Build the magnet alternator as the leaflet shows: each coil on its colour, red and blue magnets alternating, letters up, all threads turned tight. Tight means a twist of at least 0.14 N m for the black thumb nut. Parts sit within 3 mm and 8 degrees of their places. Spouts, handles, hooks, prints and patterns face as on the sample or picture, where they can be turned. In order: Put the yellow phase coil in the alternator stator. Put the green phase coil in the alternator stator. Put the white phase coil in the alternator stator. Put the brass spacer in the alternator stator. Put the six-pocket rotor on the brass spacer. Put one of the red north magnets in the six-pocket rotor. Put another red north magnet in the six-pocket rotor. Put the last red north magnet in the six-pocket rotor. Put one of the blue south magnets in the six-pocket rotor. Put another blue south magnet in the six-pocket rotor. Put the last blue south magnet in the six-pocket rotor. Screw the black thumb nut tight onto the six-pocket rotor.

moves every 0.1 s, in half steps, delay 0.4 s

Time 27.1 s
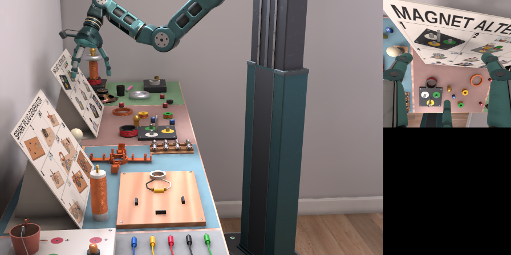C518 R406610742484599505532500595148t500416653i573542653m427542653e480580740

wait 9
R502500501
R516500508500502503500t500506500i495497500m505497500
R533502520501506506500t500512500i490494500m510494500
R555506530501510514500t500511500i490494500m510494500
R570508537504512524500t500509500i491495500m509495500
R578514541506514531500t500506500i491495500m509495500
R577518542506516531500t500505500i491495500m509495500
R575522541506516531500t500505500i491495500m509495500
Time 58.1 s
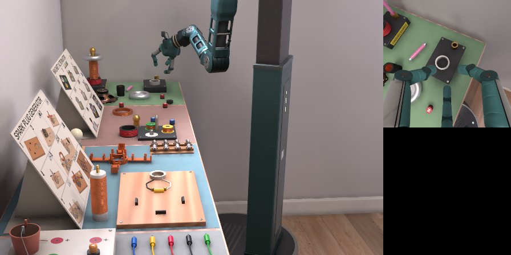C518 R463637891469582549595531509051t500466652i529517652m471517652e519614807

B509500499
B503500509
B504500526
R501498498 B508500545
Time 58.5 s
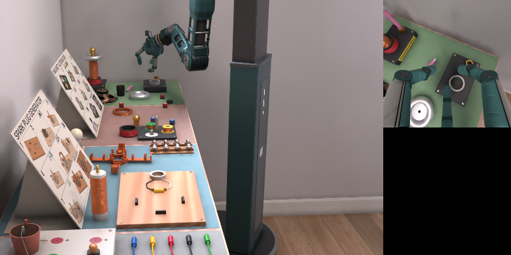C518 R448638898469582549595531508051t500466652i529517652m471517652e505614813

R493502499 B511500559
R490504500 B514501566
B515501568
B513500564
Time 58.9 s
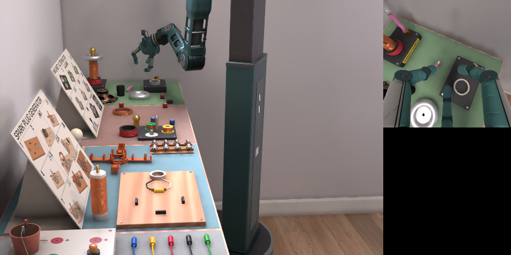C518 R442637895467581548594531512051t500466652i529517652m471517652e501614812

B511500554
B508500540
B504500522
R502500501
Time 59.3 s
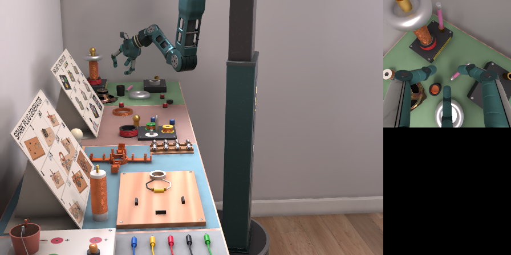C518 R417637878459582540590531530051t500466652i529517652m471517652e492614807

R503498503
hold
R502500501
hold
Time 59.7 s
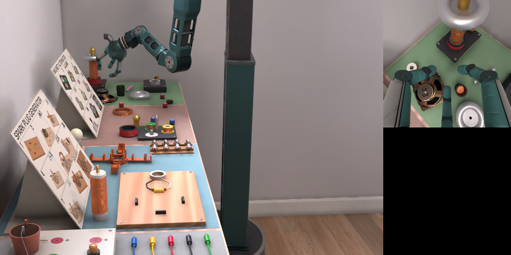C518 R406637867455582536587531539051t500466652i529517652m471517652e489614805

hold
hold
hold
R490500487499498502500
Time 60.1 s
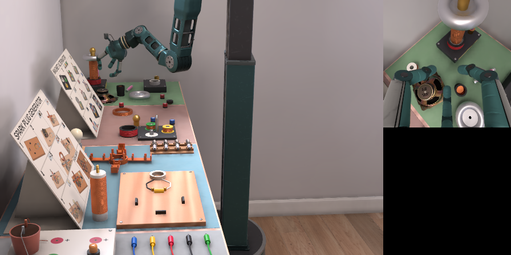C518 R407637868455582536587531539051t500466652i529517652m471517652e489614805

R479500469496498502500
R462500448489502504500
R451498436481508505500
R448500434474512497500
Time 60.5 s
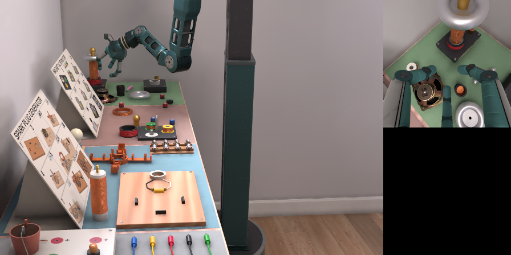C518 R407637868455582536587531539051t500466652i529517652m471517652e489614805

R450502438470514489500
R455510442472514484500
R458518447474512484500
R468524458482508488500
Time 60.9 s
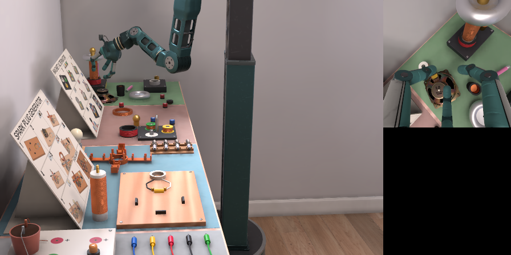C518 R399637856454584529587536533051t500466652i529517652m471517652e487614803

R476524470491502492500
R488516483
hold
hold
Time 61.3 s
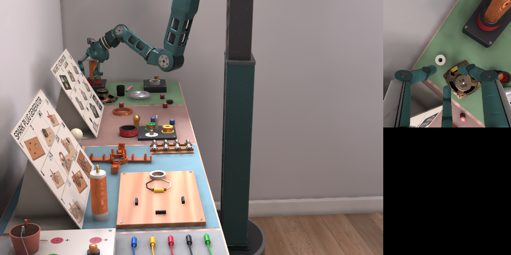C518 R390640844466593516593531518051t500466652i529517652m471517652e478612805

hold
hold
hold
R492506506497500495500
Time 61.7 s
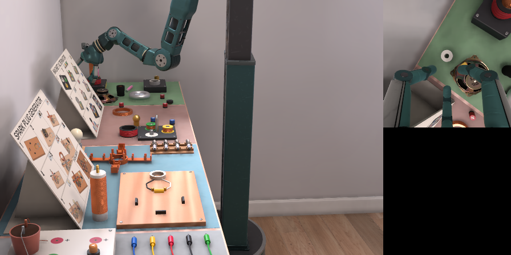C518 R387643841468594514594529517051t500466652i529517652m471517652e478612805

R481512513496500489500
R468518520492500481500
R461524525488502474500
R460532527486502470500
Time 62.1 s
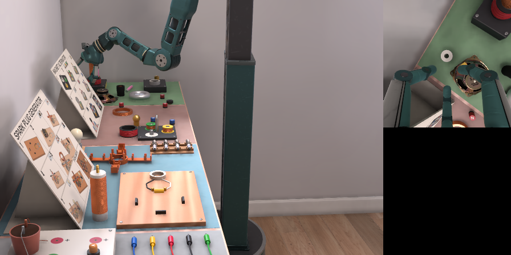C518 R387644841470594513594528517051t500466652i529517652m471517652e477612805

R465540523486502470500
R479554513489500475500
R491564505493500484500
R499560502
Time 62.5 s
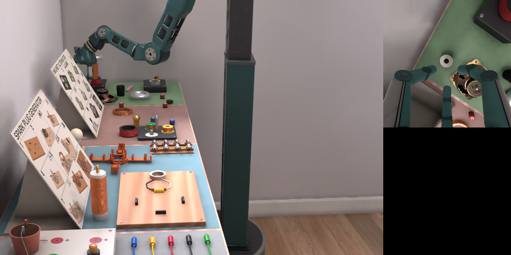C518 R380649846486599506598513514051t500466652i529517652m471517652e462604813

R500542500
R500522500
R500508500
R500502500500500500500
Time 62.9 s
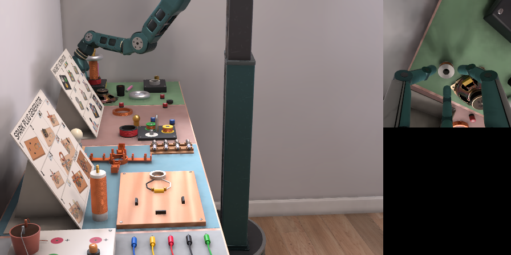C518 R377661848500600500599500514051t500466652i529517652m471517652e452596818

hold
hold
Rt500502500i498499500m502499500
Rt500508500i494496500m507496500
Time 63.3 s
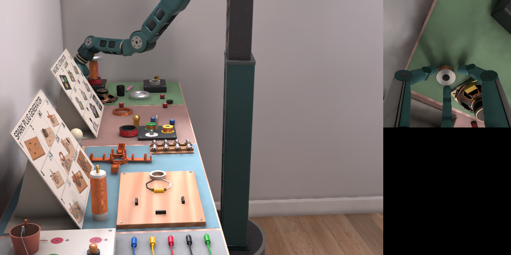C518 R377664848500600500599500514051t500466652i529517652m471517652e452596819

Rt500503500i499499500m501499500
Rt500504499i495497499m505497499
Rt500508497i489493496m511494496
Rt500513495i483490493m517490493
hold
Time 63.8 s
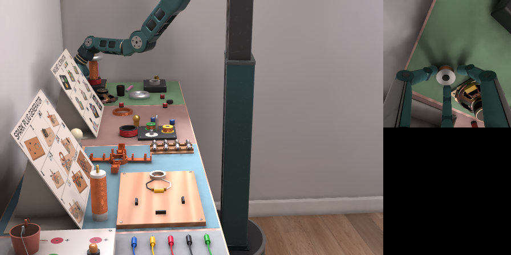C518 R377664848500600500599500513042t500471652i526515652m475515652e452596819

Rt500511496
hold
hold
R500482500
R500462500
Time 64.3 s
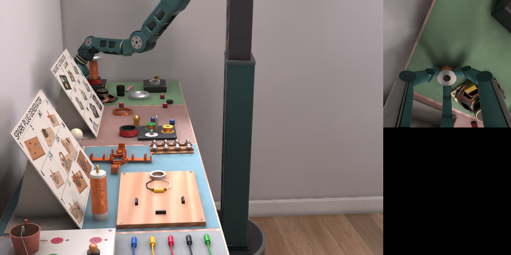C518 R377664848500600500599500513033t500475651i521512651m479512651e452596819

R503442500502500501500
R506430499503502505500
R514422499507502516500
R528418497513502529500
R545426499516504534500
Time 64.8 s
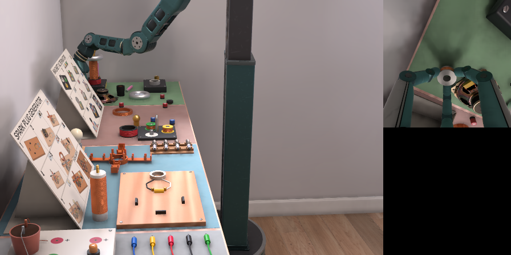C518 R377657848499600500599501514033t500475651i521512651m479512651e453597818

R557436497516504534500
R567452498516506534500
R574464499517508532500
R581476497517508532500
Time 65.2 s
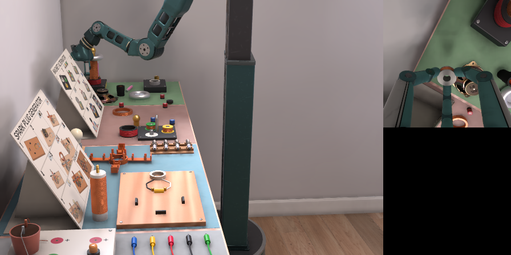C518 R382641848481598509598518512033t500475651i521512651m479512651e465606813

R581484497517508530500
R569492498512510520500
R552496499507508511500
R527498502
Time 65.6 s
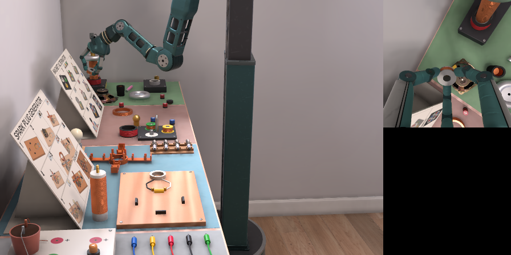C518 R397632848459589521591539511033t500475651i521512651m479512651e486614802

hold
hold
hold
hold
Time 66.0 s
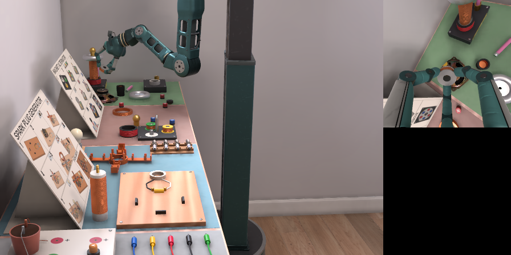C518 R408631847451582529587548509033t500475651i521512651m479512651e499616793

B497500505
B491500515
B483500527
R504498498 B477499537
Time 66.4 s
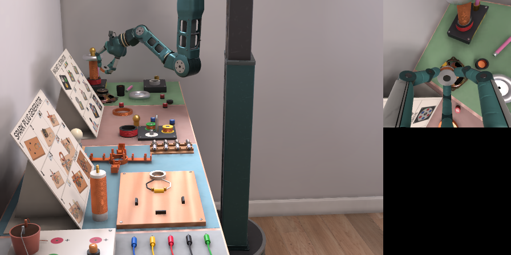C518 R408631848452583529587548509033t500475651i521512651m479512651e498616793

B471499547
B465498556
R501498498 B460498563
B457497569
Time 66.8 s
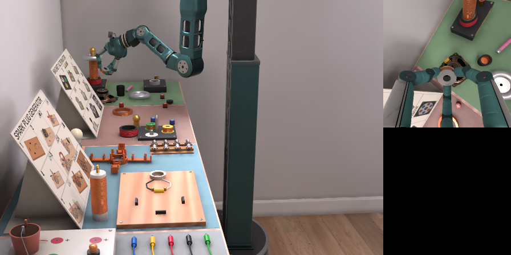C518 R410631840450583525587548515033t500475651i521512651m479512651e504616792

B454497574
B451496579
B450496581
B450496581
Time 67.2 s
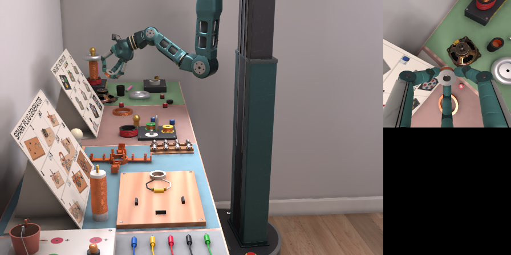C518 R419631820446583516582548531033t500475651i521512651m479512651e521616790

R500500500 B450496579
B451496577
B454497574
B458497568
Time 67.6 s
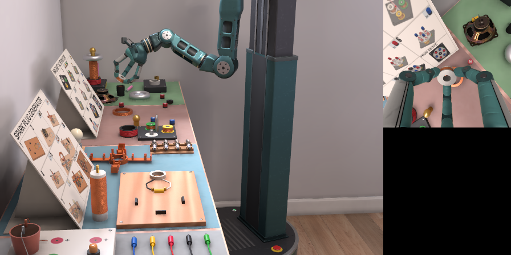C518 R437631797444583503573548549033t500475651i521512651m479512651e542616792

R499500502 B462497562
B466498554
B472498544
B478499534
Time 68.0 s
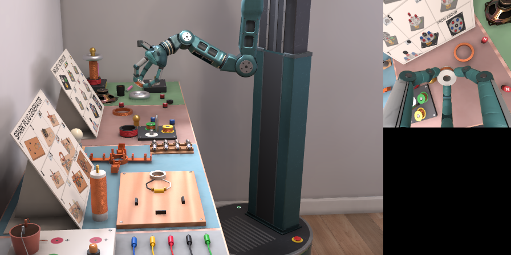C518 R457631781444583490560548564033t500475651i521512651m479512651e561616799

R497500500 B485499525
B491499514
R496502499
hold
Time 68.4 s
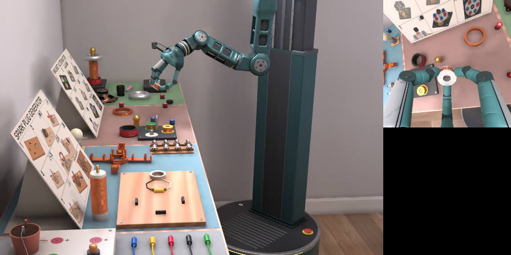C518 R472631773446583483551548572033t500475651i521512651m479512651e572616805

hold
hold
hold
hold
